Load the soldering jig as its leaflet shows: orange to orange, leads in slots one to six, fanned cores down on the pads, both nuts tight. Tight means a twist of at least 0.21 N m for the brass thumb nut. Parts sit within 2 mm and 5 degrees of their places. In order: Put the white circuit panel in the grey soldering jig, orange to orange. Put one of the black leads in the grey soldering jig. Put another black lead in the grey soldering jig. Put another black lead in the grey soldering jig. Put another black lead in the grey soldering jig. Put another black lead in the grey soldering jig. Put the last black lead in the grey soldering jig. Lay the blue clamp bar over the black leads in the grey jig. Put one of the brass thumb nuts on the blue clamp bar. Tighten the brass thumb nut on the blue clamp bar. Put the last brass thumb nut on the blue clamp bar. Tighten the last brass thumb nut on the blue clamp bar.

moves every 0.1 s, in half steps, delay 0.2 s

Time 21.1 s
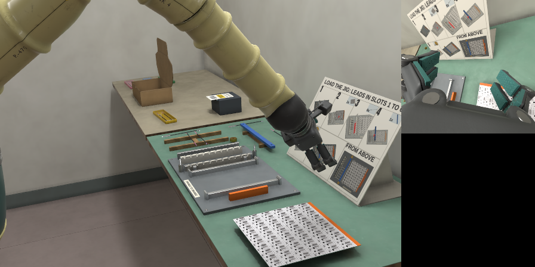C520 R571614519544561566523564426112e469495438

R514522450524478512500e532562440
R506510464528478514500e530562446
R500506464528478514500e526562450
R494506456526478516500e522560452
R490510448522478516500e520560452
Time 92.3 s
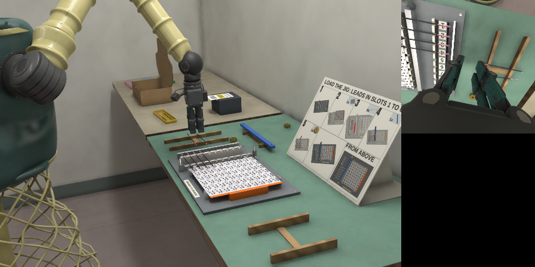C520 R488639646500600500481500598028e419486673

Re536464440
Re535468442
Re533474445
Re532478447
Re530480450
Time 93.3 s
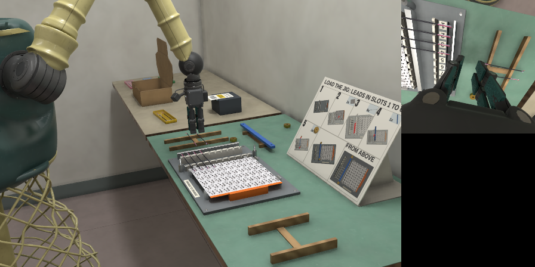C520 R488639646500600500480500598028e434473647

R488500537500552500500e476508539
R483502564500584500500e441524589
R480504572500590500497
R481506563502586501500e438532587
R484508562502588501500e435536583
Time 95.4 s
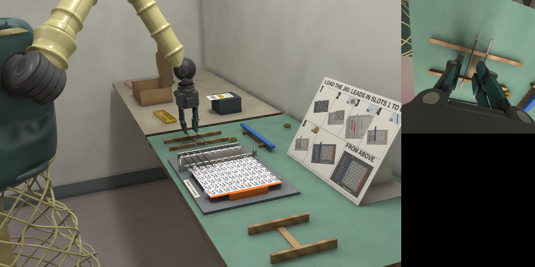C520 R480649676500600500596500528029e419487675

R503528490500502500480
R503532490
R503528495
R500520496
R498514499
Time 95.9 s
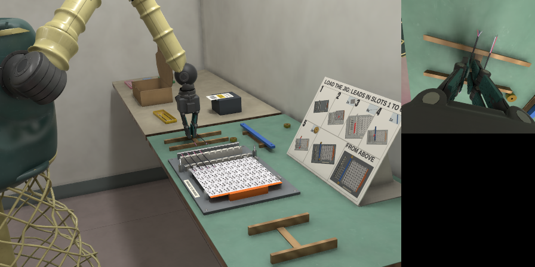C520 R481654674500600500596500527009e423490675

R500508500
hold
hold
R499498502500500500491
R499500502
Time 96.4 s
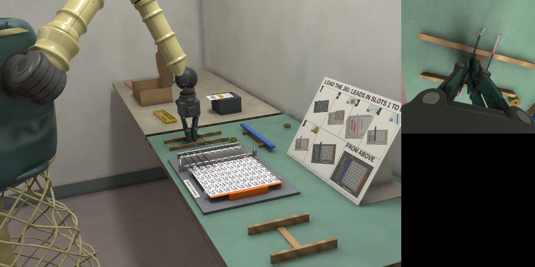C520 R481657674500600500596500528009e427492675

hold
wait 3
R500496500
R500484500500498500500
R499456497500494500500e472470489
R501428494500482500500e461452476
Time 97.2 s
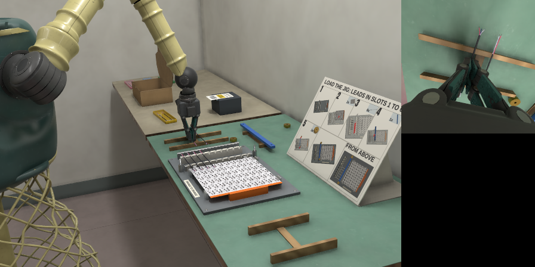C520 R481657674500600500596500528002e426492675

R509428471500450500500e488442448
R519444446500418500500e531440416
R525468431500400500500e562446397
R527484428497396501500e575460395
R524492429498394499500
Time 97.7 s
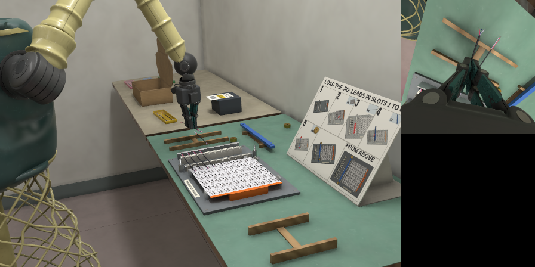C520 R483642668500600501580499560002e424479663

R523492430498394499500
R522496432498402499500
R523496439498408499500
R521498443498412499500
R519500442498412499500
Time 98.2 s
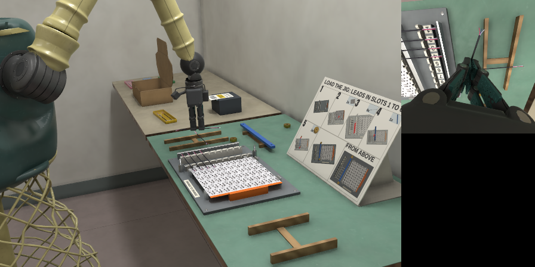C520 R489639649500600500496500600002e443471635

R520502440500412500500
R520504440499412502500
R522506441497412501500
R521506443498412499500
R518508444498412499500
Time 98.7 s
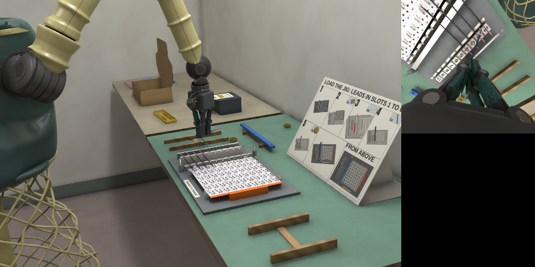C520 R495639633500600501423499564002e450471623

R519512442500414500500
R520518445500416500500
R515528458498430499500e529520484
R506536478498458499500e529528505
R500534496498482499500e525526512
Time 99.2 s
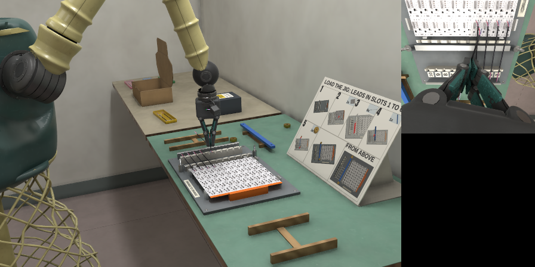C520 R500643618500600501401500489002e457473614

R500518500e512514507
R500504500500498500500e503504502
Re500498500
hold
hold
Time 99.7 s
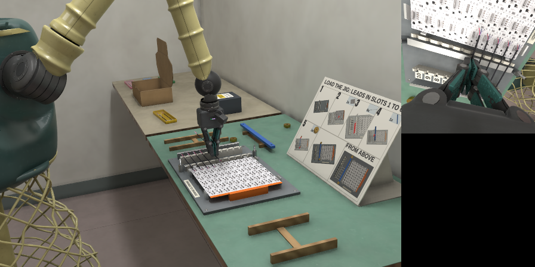C520 R502649615500600500405500469002e462478615

hold
hold
hold
R497508501
R496518503501500498500e512514502
R498520503e513516505
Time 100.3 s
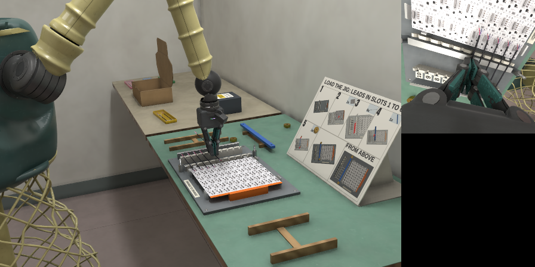C520 R501649615500600500405500469002e462478615

R499516502e511512509
R500508500e507508508
R500502500500500500514e501504507
R498500499500500500504e498502508
Re498500508
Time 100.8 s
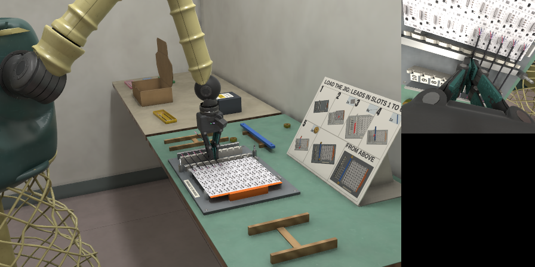C520 R501653615500600500405500469002e464481617

R497500501
hold
hold
hold
hold
